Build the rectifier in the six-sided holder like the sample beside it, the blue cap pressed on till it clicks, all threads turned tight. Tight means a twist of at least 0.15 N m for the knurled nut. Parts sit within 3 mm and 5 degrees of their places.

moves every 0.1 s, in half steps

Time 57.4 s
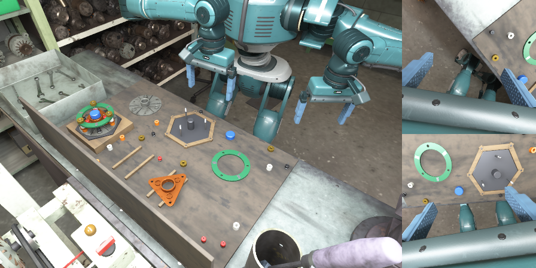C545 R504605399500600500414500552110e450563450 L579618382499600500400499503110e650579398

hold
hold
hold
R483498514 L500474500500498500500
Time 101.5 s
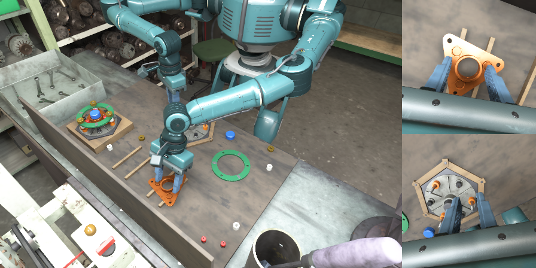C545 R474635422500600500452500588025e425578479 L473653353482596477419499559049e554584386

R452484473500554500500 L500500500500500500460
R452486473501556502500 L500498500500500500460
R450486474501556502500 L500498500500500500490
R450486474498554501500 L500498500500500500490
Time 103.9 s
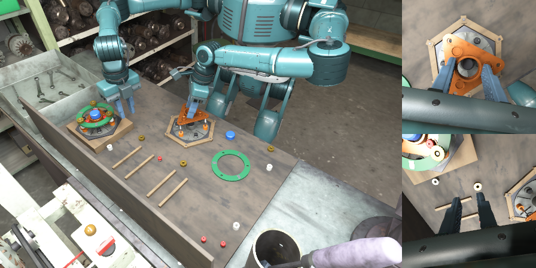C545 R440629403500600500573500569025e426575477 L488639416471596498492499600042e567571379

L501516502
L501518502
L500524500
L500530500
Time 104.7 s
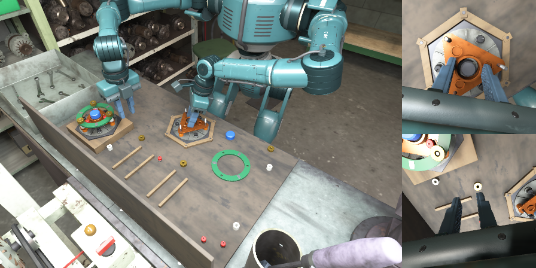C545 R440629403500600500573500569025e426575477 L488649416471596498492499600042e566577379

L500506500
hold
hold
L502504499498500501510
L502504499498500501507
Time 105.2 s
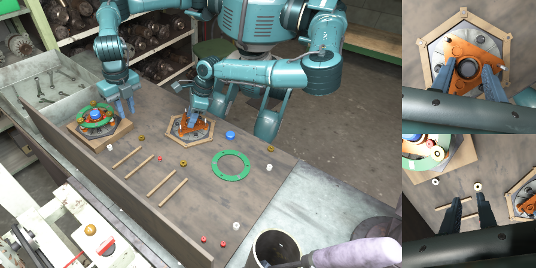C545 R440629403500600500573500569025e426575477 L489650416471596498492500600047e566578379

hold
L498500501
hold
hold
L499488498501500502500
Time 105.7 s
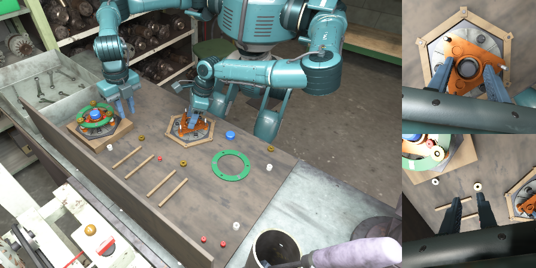C545 R440629403500600500573500569025e426575477 L489650416471596498492500600049e566578379

L500466494501498502500
L503454470501490502475
L507462433499480504500
L510478403500474506500
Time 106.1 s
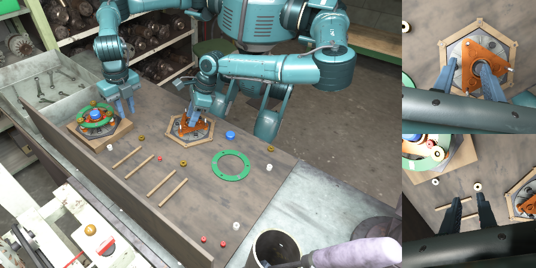C545 R440629403500600499573500569025e426575477 L489642407469595495483500598035e571574377

R500500500 L512490390498474507500
R506498494 L512498390498474507500
R519496481 L512504390498472507500
R537504465 L512506390498472507500
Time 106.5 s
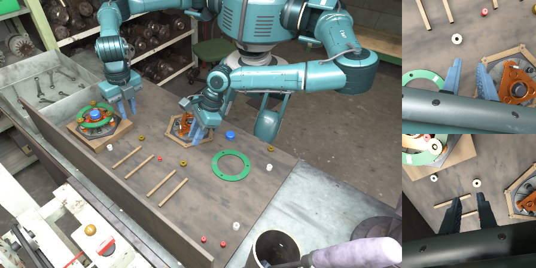C545 R443629401500600500573500569025e427575476 L492642383466593487464499593024e582574375

R552526451 L512506390496472507500
R560544444 L513508391495472506500e522502497
R560552442 L513510391495472506500e516502497
R560554442e550518437 L513508391495474506500
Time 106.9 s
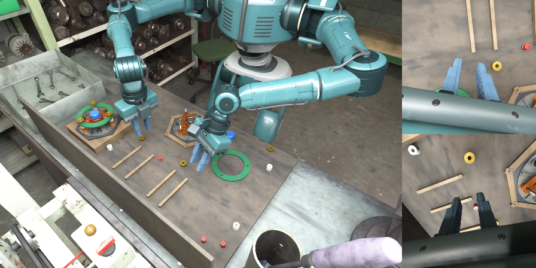C545 R455638389500600500573500569025e435579464 L495644360465591478446500584024e587576374

R558554444e553520442 L513508391495474506500
R552548451 L515510391495472506500
R539542465 L515512391495472506500
R521528479 L513512391494472506500
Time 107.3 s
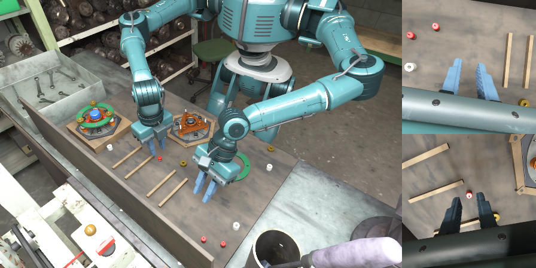C545 R465648380500600500573500569025e446583453 L498646337467589468430499571024e586578374

R508510491 L513512393493474504500
R501502498 L511512407495476504500
R500500500 L509514428495480504500
L505512456497488503500
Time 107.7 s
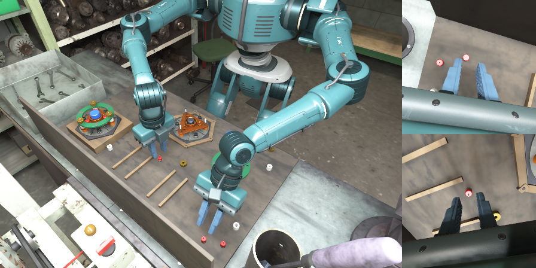C545 R466649379500600500573500569025e447584452 L500649319470587460419500559024e581582375

L500506481
hold
hold
L501500502
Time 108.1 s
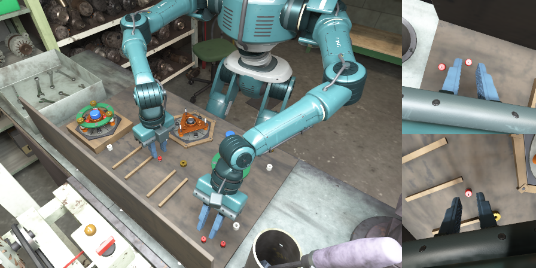C545 R466649379500600500573500569025e447584452 L500649318470587460419499559024e580583376

hold
hold
R500506500
R498514501
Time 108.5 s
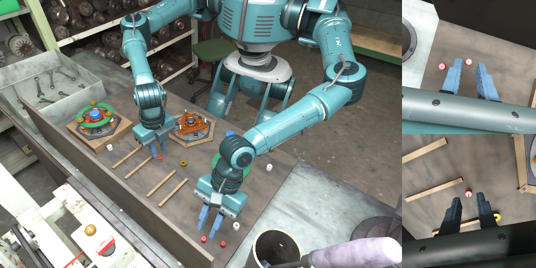C545 R466649379500600500573500569025e447584452 L500649318470587460419499559024e580583376

R498528501
R500536500
R500530500
R500518500
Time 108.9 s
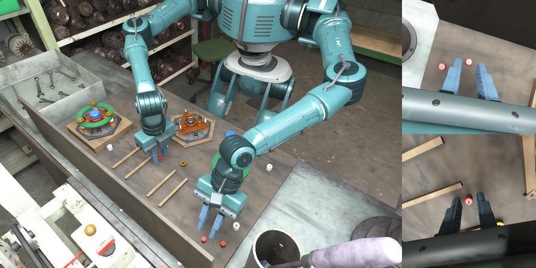C545 R465655379500600500573500569025e448587452 L500649318470587460419499559024e580583376

hold
hold
R499500498500500500475
hold
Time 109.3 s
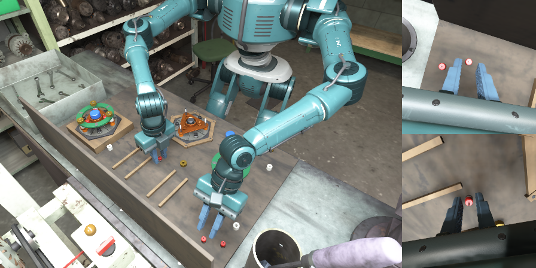C545 R465656379500600500573500569017e448588452 L500649318470587460419499559024e580583376

R500500500
hold
R500496500
R500478500501504502500
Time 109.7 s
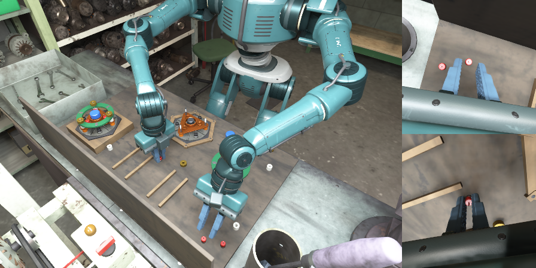C545 R466655379500600500573500568010e448588452 L500649318470587460419499559024e580583376

R502456506500506500500
R511436522500510500500
R519430542500516500500
R532440563502518499500
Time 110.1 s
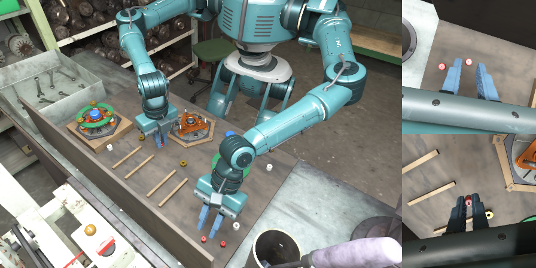C545 R468642385500600499579501561010e443582455 L500649318470587460419499559024e580583376

R539458578502518499500
R543472585502518499500
R544482589502520499500
R544490589501520498500
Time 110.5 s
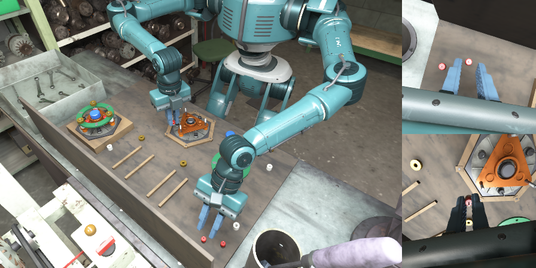C545 R477637403500600500587500550010e435578464 L500649318470587460419499559024e580583376

R544498589499518498500
R542512588502518499500
R539526580502518499500
R527538554502516499500
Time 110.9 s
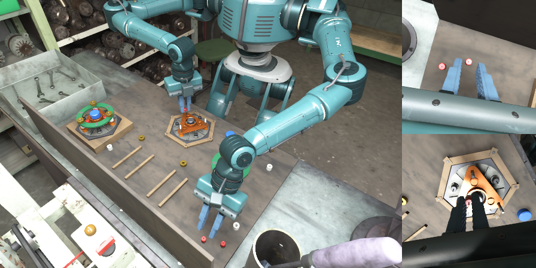C545 R485640421500600499592500539010e430580471 L500649318470587460419499559024e580583376

R515542529500510500500
R505528509
R501510504500502500500
R500500500
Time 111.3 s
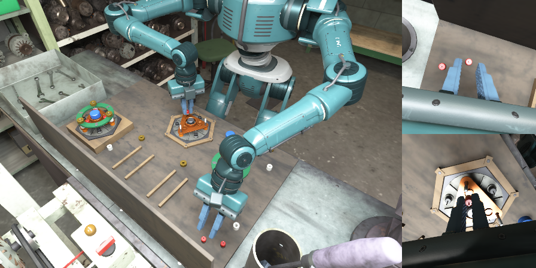C545 R486645423500600500594500535010e430583472 L500649318470587460419499559024e580583376

hold
R500502500
R500508500
R501516502499500498500
R501518502
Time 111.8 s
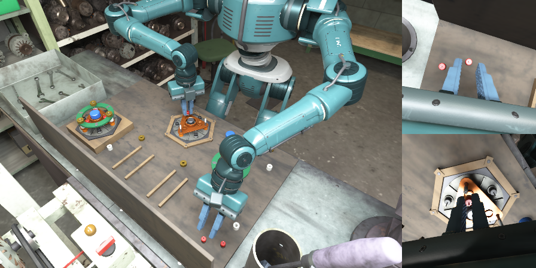C545 R486646423501600499594500535010e430584472 L500649318470587460419499559024e580583376

R500514500
R499512498e501500498
R500510500e501498498
R500506500
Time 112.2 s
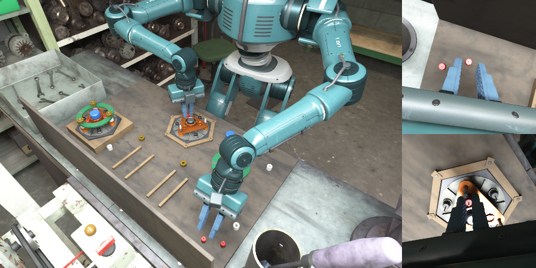C545 R486649423501600499594499535010e430585472 L500649318470587460419499559024e580583376

hold
hold
hold
R500502500500500500510 L498504499
R500502500500500500508 L494510495
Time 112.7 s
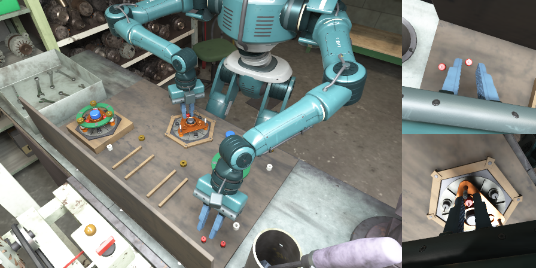C545 R487649423501600499594499535019e430585472 L500650318470587460419499558024e580583376

L491524490
R500496500 L488532487
R500474500500498500500 L490528488
R494448495500496500510 L494516494500500500476
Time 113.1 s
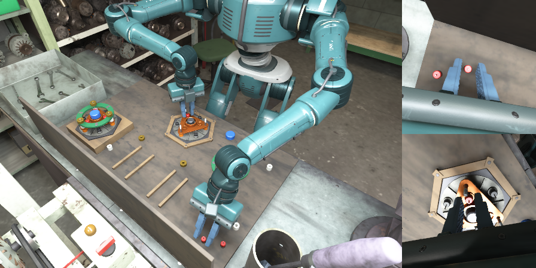C545 R486646423501600499593499536018e429584472 L498655315470587460419499558024e575587377

R473434485500488500500
R444436473500482500500
R421460461502480499500
R408488453502480499500
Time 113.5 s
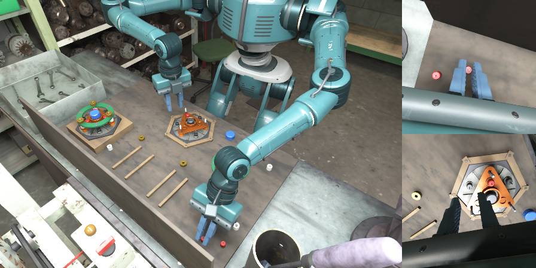C545 R474635417501600500588499547028e427578476 L498656315470587460419499559011e574587378

R403508450501478502500
R401516451501478502500 L500496500
R403522450500478500500 L499476504
R404526452498478501500 L496456516
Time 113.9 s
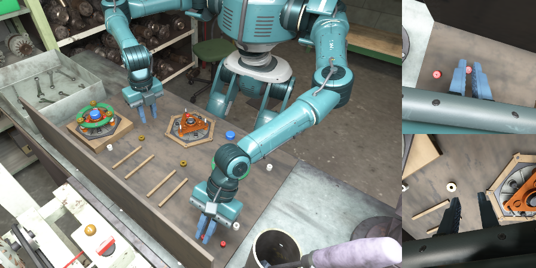C545 R453639406501600501580499560028e427579476 L498652316470587460419499558011e575586377

R406528452499478502500 L492448549
R406530452499478502500 L489452581499502498500
R406530452498478501500 L484462599
R408528453498480501500 L484472605500502500500
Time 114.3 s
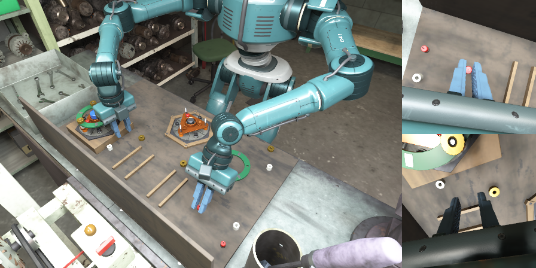C545 R433645396501600500569499572028e430581472 L495643333471587460419500559011e581578375

R426528462501482502500 L483478608
R449524472501486502500 L484482610502502499500
R474514483 L484484610502504499500
L484486610
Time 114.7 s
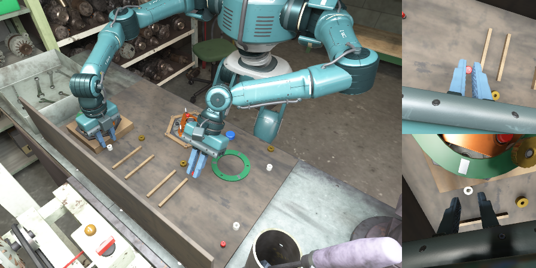C545 R424649391500600501564499577028e435584464 L492639356470587460421500561011e582574375

L483486608
L481488608500502500500
L481490608
R500502500 L483492608502502499500
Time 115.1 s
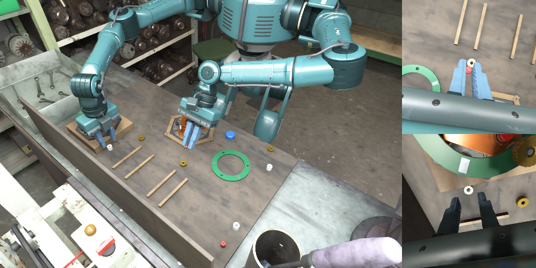C545 R424649390500600500564500577028e435584464 L488637379469587461421500562011e575572376

L484496610502502499500
L484500610
L483510608499502498500
L484522599500504500500
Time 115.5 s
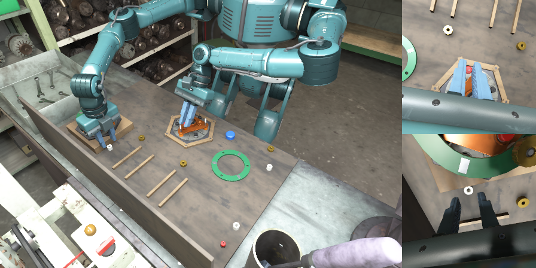C545 R424649390500600500564500577028e435584464 L484638402469587461422501563011e563572380

L488538571
L495542537502502499500
L498528515
L499512504
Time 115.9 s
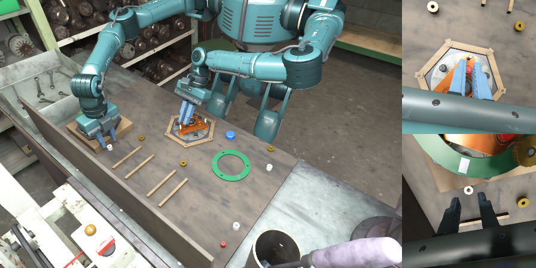C545 R424649390500600500564500577028e435584464 L483644409469587462423500564011e557577384

hold
hold
L499508498
L499516496
L499516498
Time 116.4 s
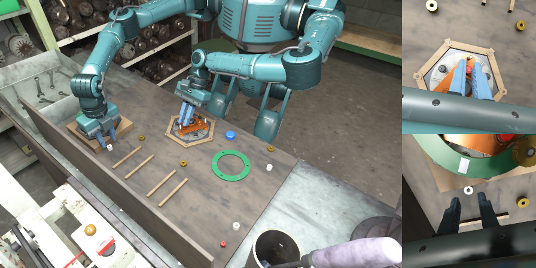C545 R424649390500600500564500577028e435584464 L483646409469587462423500564011e556578384

L500512500
L500512500
L500512500
hold
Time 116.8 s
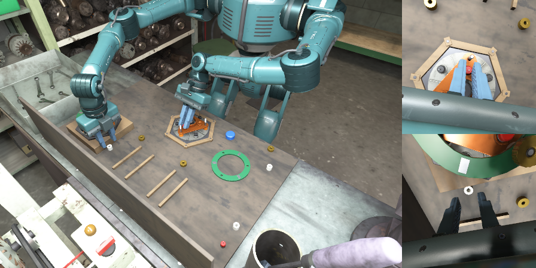C545 R424649390500600500564500577028e435584464 L483649409469587462423500564011e556579384

hold
R500500500
hold
L500502500502500499510
L500502500502500499507
hold
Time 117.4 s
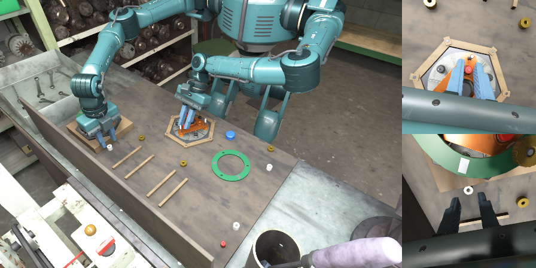C545 R424649391500600500564500577028e435584464 L483649409469587463423500564018e556580384

L500500500
L500496500
L500476500
L503452495500500500510
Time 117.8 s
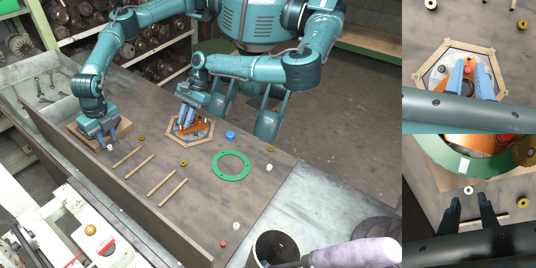C545 R424649390500600500564500577028e435584464 L483646409469587463423500564018e556579384

L514442471503498497500
L526448442506498494500
L535468418508498493500
L540488406508498493500
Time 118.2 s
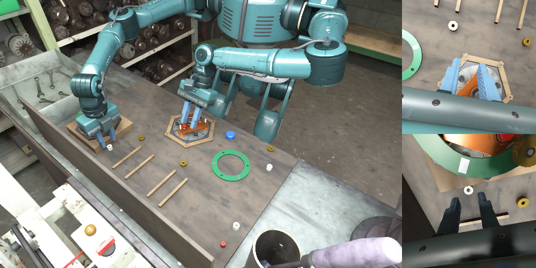C545 R424649390500600500564500577028e435584464 L489637396473590467422500563028e566572379

L543502401508498493500
L543508403508498493500
L543514403508498493500
L543516403508498493500
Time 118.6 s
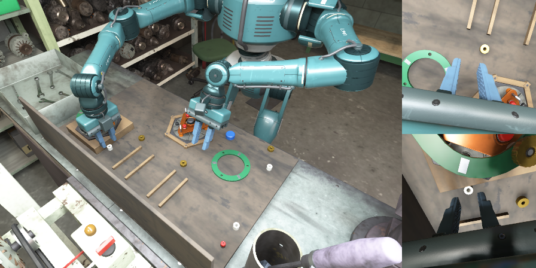C545 R424649391500600500564500577028e435584464 L498639375477593472421499562028e581572375

L543516403508498491500
L541516404508498491500
L542518405508498493500
L542520405508496493500
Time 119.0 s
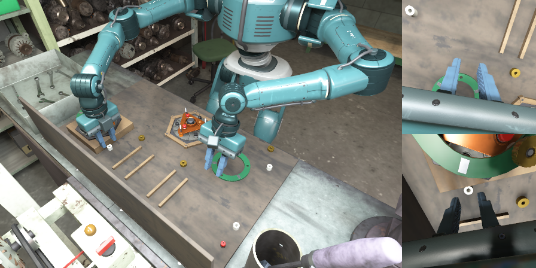C545 R424649391500600500564500577028e435584464 L507642355483596478420500560028e589574374

L542518405508498493500
L541518404508498493500
L542520405508498493500
L541520410508498493500
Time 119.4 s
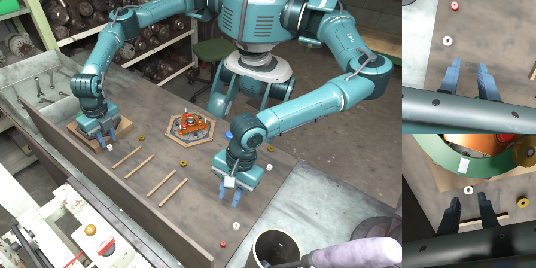C545 R424649390500600500564500577028e435584464 L516646335488598485419499559028e590578374

L532520427506498494500
L524518449505498494500
L513512473
hold
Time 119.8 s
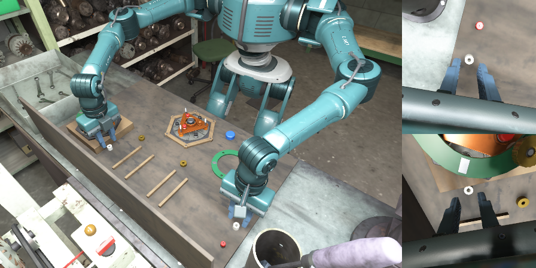C545 R424649390500600500564500577028e435584464 L520650325491599488419500558028e586581375

hold
hold
hold
L498504499
L498512499
